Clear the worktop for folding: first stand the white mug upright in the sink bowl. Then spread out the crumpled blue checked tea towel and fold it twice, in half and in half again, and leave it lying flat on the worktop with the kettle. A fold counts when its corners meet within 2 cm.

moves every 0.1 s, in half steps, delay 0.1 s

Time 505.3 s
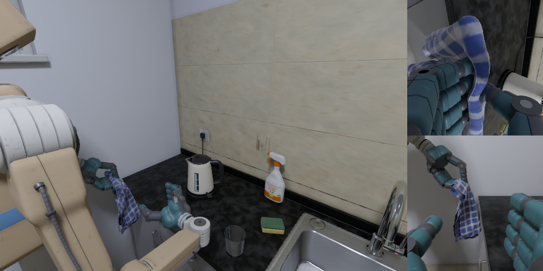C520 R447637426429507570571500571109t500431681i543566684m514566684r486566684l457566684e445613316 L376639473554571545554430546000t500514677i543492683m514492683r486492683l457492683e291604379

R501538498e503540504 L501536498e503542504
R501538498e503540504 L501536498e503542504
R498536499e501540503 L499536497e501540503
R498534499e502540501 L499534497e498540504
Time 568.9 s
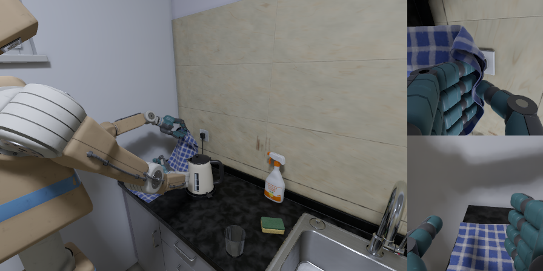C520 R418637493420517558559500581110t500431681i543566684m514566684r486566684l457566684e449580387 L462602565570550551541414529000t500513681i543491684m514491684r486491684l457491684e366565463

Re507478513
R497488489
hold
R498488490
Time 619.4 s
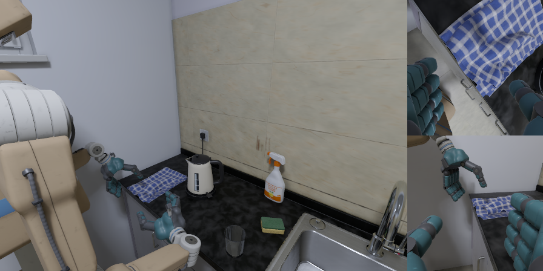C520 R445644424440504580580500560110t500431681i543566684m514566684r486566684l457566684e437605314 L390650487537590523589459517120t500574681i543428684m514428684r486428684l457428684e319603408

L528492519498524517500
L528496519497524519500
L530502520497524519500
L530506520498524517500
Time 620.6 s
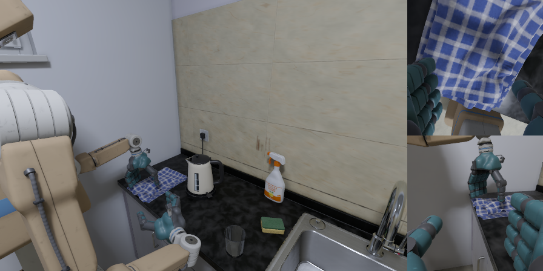C520 R445644424440503580580500560110t500431681i543566684m514566684r486566684l457566684e437605314 L409659501507600505595495469123t500576681i543427684m514427684r486427684l457427684e353593435

L527518518498520513500
L525518517500518513500
L520514513501514512500
L514508507501510507500
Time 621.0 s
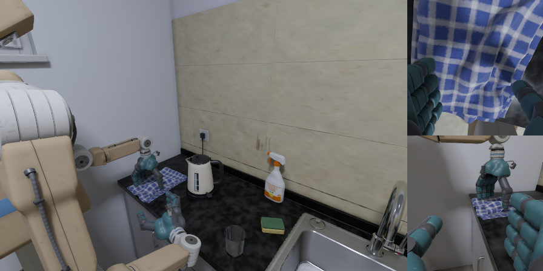C520 R445644424440503580580500560110t500431681i543566684m514566684r486566684l457566684e437605313 L415664505497600502590503456123t500576681i543427684m514427684r486427684l457427684e364585442

L504500502501506503500
L498496499
hold
hold
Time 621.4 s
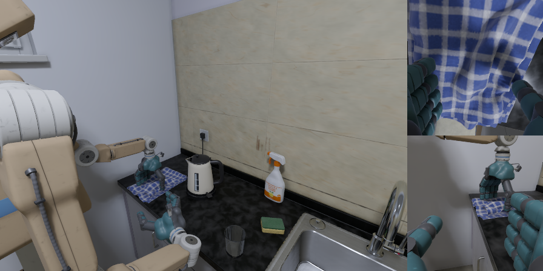C520 R445644424440503580580500560110t500431681i543566684m514566684r486566684l457566684e437605313 L416665506495600503588506453123t500576681i543427684m514427684r486427684l457427684e365584443

L501500498
L503506499
L504508500
L503508499
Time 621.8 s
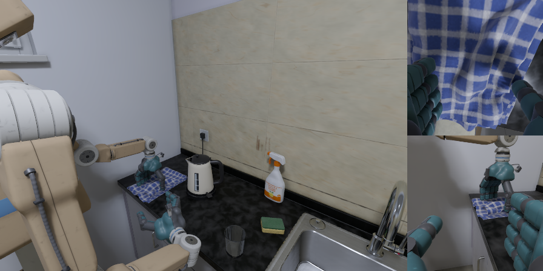C520 R445644424440503580580500560110t500431681i543566684m514566684r486566684l457566684e437605314 L417666506495600503588506453123t500576681i543427684m514427684r486427684l457427684e366583444

L503506499499500497500
L501504498
L498504499
L496506498
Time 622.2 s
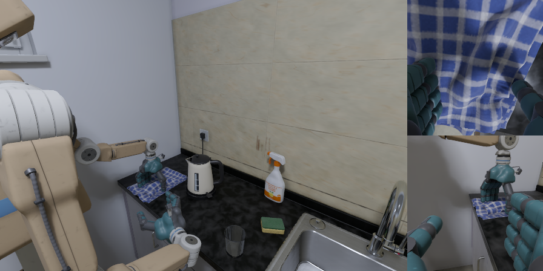C520 R445644424440503580580500560110t500431681i543566684m514566684r486566684l457566684e437605313 L418668507496600502588504453123t500576681i543427684m514427684r486427684l457427684e367582445

L496504498
L496504498t500501499
hold
hold
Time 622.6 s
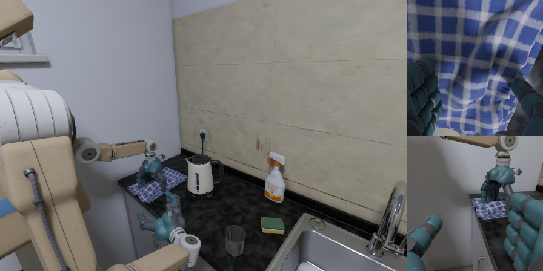C520 R445644424440503580580500560110t500431681i543566684m514566684r486566684l457566684e437604314 L418669507497600502588503453123t500576680i543427684m514427684r486427684l457427684e367581445

Lt500501500
hold
L496502495t500503500i500497499m500497499r500497499l500497499
L495502497t500503500
L492502498t500504501
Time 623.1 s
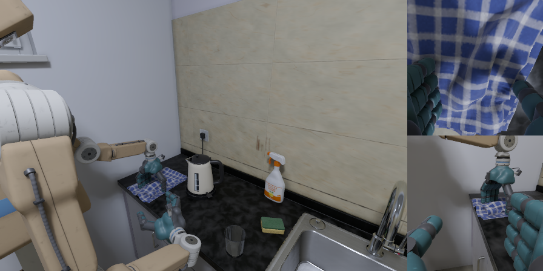C520 R445644424440503580580500560110t500431681i543566684m514566684r486566684l457566684e437605314 L417669507497600502588503453127t500578680i543425683m514425683r486425683l457425683e367581445

L492502498t500505500i500498500m500498500r500498500l500498500
L492502498
L492502498t500505500i500497500m500497500r500497500l500497500
L492502498
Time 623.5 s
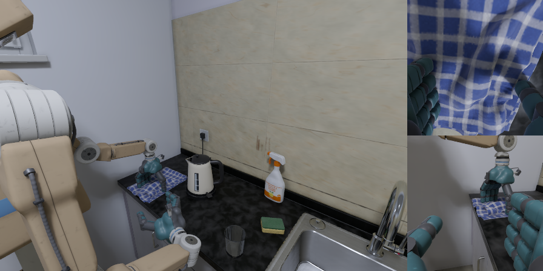C520 R445644424440503580580500560110t500431681i543566684m514566684r486566684l457566684e437605314 L417669508498600502588503453133t500582680i543423683m514423683r486423683l457423683e366581445

L492502498t500506500i500496500m500496500r500496500l500496500
L493502496
hold
hold
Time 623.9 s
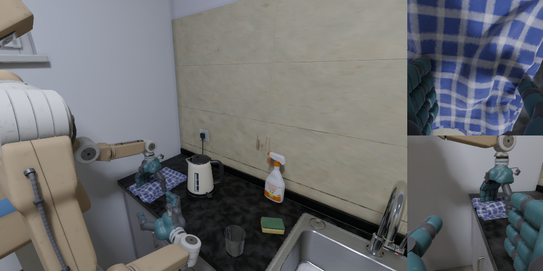C520 R445644424440503580580500560110t500431681i543566684m514566684r486566684l457566684e437605314 L416669508498600502588503453142t500587680i543419683m514419683r486419683l457419683e366581445

L496502495501500503500t500500501
Lt500499500
Lt500500501i500501500m500501500r500501500l500501500
L493502496501500503500t500499500
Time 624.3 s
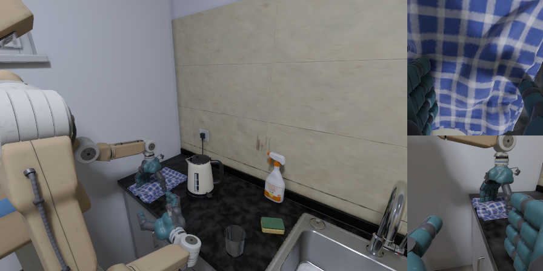C520 R445644424440503580580500560110t500431681i543566684m514566684r486566684l457566684e437605314 L416669508498600501588502453143t500588680i543419683m514419683r486419683l457419683e366581446

L490504497500500500500i500498500m500498500r500498500l500498500
L490504497i500496500m500496500r500496500l500496500
L490502497t500500501
L490502497t500501501i500496500m500496500r500495500l500495500
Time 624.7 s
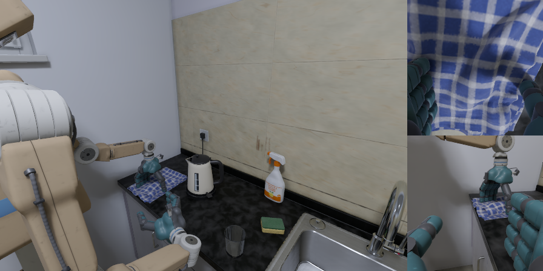C520 R445644424440503580580500560110t500431681i543566684m514566684r486566684l457566684e437605314 L415670508499600501588501453147t500589680i543416683m514416683r486416683l457416683e365582446

L489502499
Lt500501501i500497500m500497500r500496500l500495500
L490502497t500501501i500498500m500498500l500495500
L490502497t500502501i500497500m500497500r500497500l500494500
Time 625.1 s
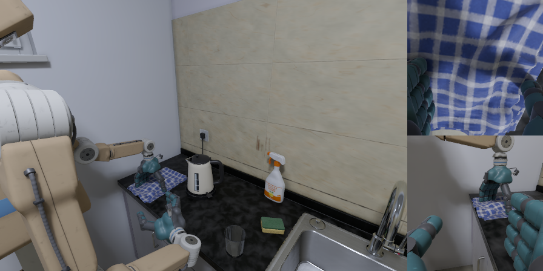C520 R445644424440503580580500560110t500431681i543566684m514566684r486566684l457566684e437605314 L415670509499600501588501453154t500592680i543412683m514412683r486412683l457412683e364582446

L490502497t500502501
L492502498t500503501i500497500m500497500r500497500l500494500
L492502498l500494499
Ll500495500
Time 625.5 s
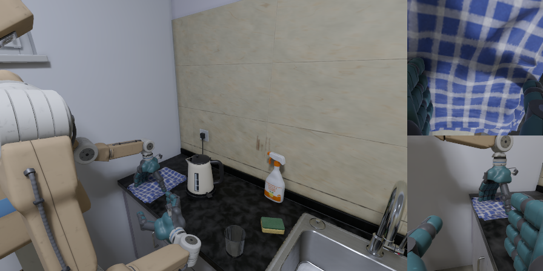C520 R445644424440503580580500560110t500431681i543566684m514566684r486566684l457566684e437605314 L414670509499600501588501453156t500596681i543408683m514408683r486408683l457408683e364582446

hold
Li500501500m500501500r500501500l500499500
Lt500495502i500503501m500503501r500503501l500502501
Lt500491504i500505502m500505502r500505502l500505502
Lt500488505i500506502m500506502r500506502l500506502
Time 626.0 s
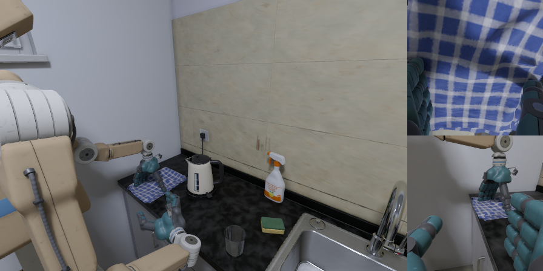C520 R445644424440503580580500560110t500431681i543566684m514566684r486566684l457566684e437605314 L414669509500600501588501453156t500595681i543409684m514409684r486409684l457409684e364582446

Lt500489504
Li500503501m500503501r500503501l500503501
hold
Lt500495502
hold
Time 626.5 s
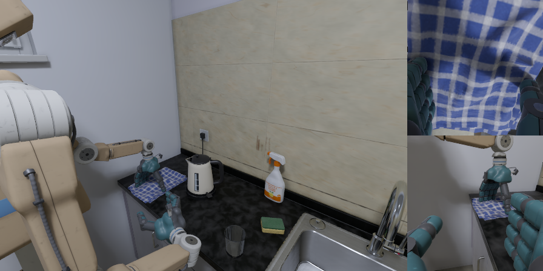C520 R445644424440503580580500560110t500431681i543566684m514566684r486566684l457566684e437605314 L414669509500600501588500453152t500590683i543413685m514413685r486413685l457413685e364582446

L490502497t500497501i500500499m500500499r500500499l500500499
L491494495t500497501
L493484496
L495476497501498503500t500499500
R497496496 L500472496501494503500t500491502i500503501m500503501r500503501l500503501
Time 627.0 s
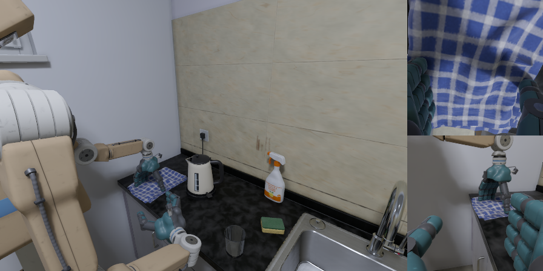C520 R445644424440503580580500560110t500431681i543566684m514566684r486566684l457566684e437605314 L413667509499600501588502453150t500589684i543413684m514413684r486413684l457413684e363583445

L508470493502488501500t500480505i500508503m500508503r500508503l500508503
L515476492502480501500t500474505i500511503m500511503r500511503l500511503
L518484491502472501500t500507495i500501498m500501498r500501498l500501498
L521492490502466501500t500509493i500503497m500503497r500503497l500503497
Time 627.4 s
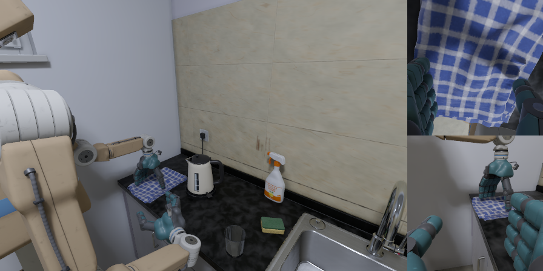C520 R445644423440503580580500560110t500431681i543566684m514566684r486566684l457566684e437605313 L416662508498600502593503464125t500572688i543421687m514421687r486421687l457421687e364583444

L520498488500464500500t500508493i500502497m500502497r500502497l500502497
L519498489500466500500t500501499i500499500m500499500r500499500l500499500
L519498489503466499500t500483502i500507501m500507501r500507501l500507501
L513498491503474499500t500501499i500502500m500502500r500502500l500502500
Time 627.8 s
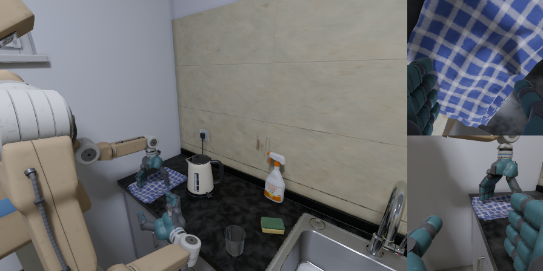C520 R445644424440503580580500560110t500431681i543566684m514566684r486566684l457566684e437604313 L421662506497600502599504491133t500580682i543421684m514421684r486421684l457421684e368581444

Lt500498500i500501500m500501500r500501500l500501500
Lt500508497i500497499m500497499r500497499l500497499
Lt500501499i500500499m500500499r500500499l500500499
Lt500499500i500502500m500502500r500502500l500502500
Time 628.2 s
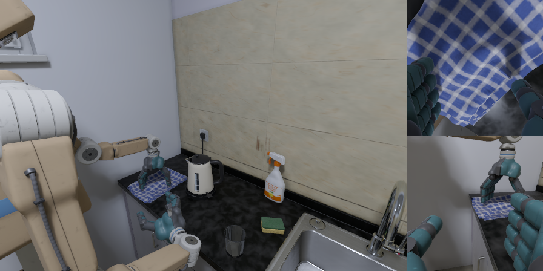C520 R445644424440503580580500560110t500431681i543566684m514566684r486566684l457566684e437605313 L422663506497600502600503499129t500578682i543423684m514423684r486423684l457423684e369581444

L496496498500506500500t500499500i500501500m500501500r500501500l500501500
L495496497500514500500t500503499i500498500m500498500r500498500l500498500
L492496498498524499500t500505499i500496500m500496500r500496500l500496500
L489496499497532501500
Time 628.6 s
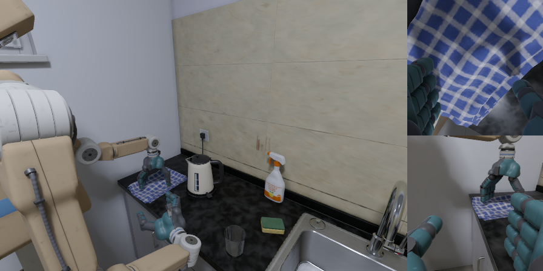C520 R445644424440503580580500560110t500431681i543566684m514566684r486566684l457566684e437605313 L421663506497600502599503488130t500579682i543423684m514423684r486423684l457423684e368582444

L489496499497534501500t500504499
L491496500497536501500
L489496499497536501500
L490496497498536499500
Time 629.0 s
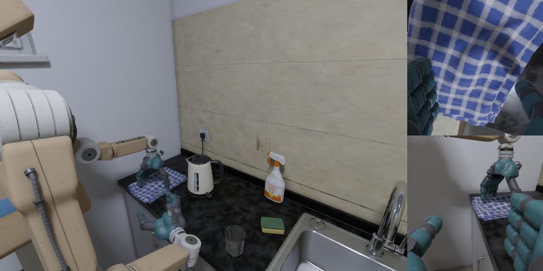C520 R445644424440503580580500560110t500431681i543566684m514566684r486566684l457566684e437604313 L420662506497600501592503461136t500582681i543421684m514421684r486421684l457421684e367582444

L490498497498536499500
L489498499497536501500
L491496500497536501500
L491494500497536501500
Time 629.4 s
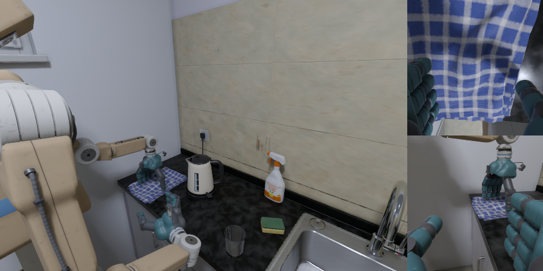C520 R445644424440503580580500560110t500431681i543566684m514566684r486566684l457566684e437604313 L418663506497600500578502437136t500582681i543421684m514421684r486421684l457421684e366582445

L489496499497534501500
L489496499498534499500
L489496499497536501500
L489496499499536502500
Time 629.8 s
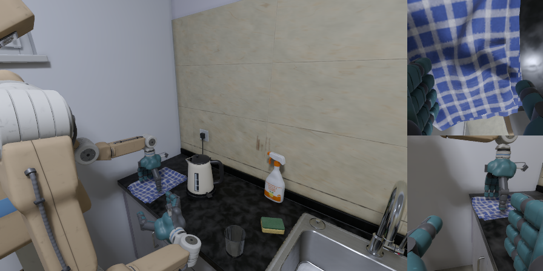C520 R445644424440503580580500560110t500431681i543566684m514566684r486566684l457566684e437605313 L416663507496600498557501418136t500582681i543421684m514421684r486421684l457421684e365582445

L491496500500536500500
L490498497497536501500
L492496498497536501500
L492496498497534501500
